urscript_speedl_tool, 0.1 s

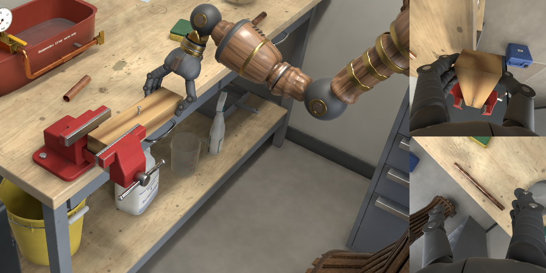R 260 742 1701, -29 95 -12, -27 5 96, 126, tips 0 -75 145, 23 74 147, 0 74 147, -23 74 147. L -15 880 1182, -35 91 -22, 81 17 -56, 65, tips 0 43 145, 23 -38 147, 0 -39 147, -23 -40 147. Camera 957, 6 64 77, 100 -10 0

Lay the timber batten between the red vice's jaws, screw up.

speedl(in_tool([0.000, 0.000, 0.000, 0.00, 0.00, 0.00]), a=5) # right
rq_move(0) # right
set_thumb([0.000, 0.000, 0.000]) # right
set_index([0.000, 0.000, 0.000]) # right
set_middle([0.000, 0.000, 0.000]) # right
set_ring([0.000, 0.000, 0.000]) # right
speedl(in_tool([-0.117, 0.003, 0.012, 0.01, 0.12, -0.03]), a=5) # left
rq_move(154) # left
set_thumb([0.000, 0.000, 0.000]) # left
set_index([0.000, 0.000, 0.000]) # left
set_middle([0.000, 0.000, 0.000]) # left
set_ring([0.000, 0.000, 0.000]) # left
